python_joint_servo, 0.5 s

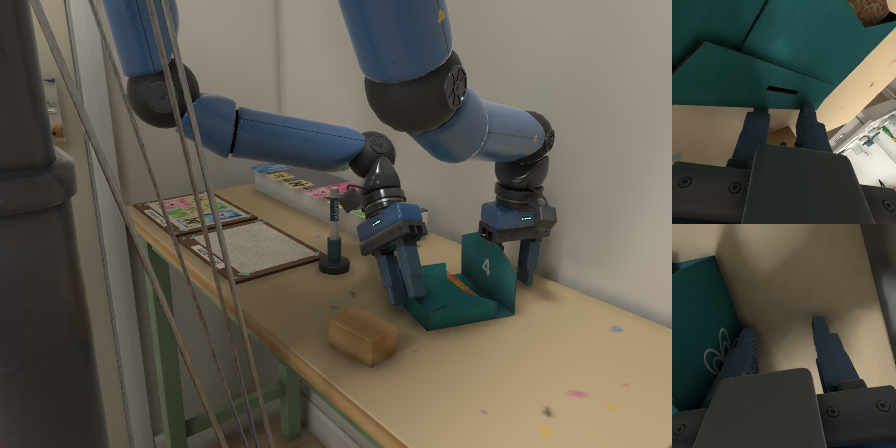R joints -15 21 57 0 -78 -58, 535 -96 20, 0 0 -100, 95 -30 0, 50. L joints -23 1 77 42 -77 21, 352 -60 33, -20 -63 -75, 20 -78 59, 27. Torso joints 804. Base. Camera -168 -605 410, 55 76 -34, 81 -59 0
right.servo_j([-0.254, 0.375, 0.991, 0.004, -1.363, -1.011])
right.gripper.move(0.050)
left.servo_j([-0.407, 0.015, 1.339, 0.734, -1.342, 0.375])
left.gripper.move(0.027)
torso.move(0.804)
base.move(0.000, 0.000, 0.000)

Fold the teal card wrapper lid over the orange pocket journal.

right.servo_j([-0.254, 0.391, 0.927, 0.005, -1.315, -1.013])
left.servo_j([-0.412, 0.026, 1.313, 0.722, -1.340, 0.378])
left.gripper.move(0.026)
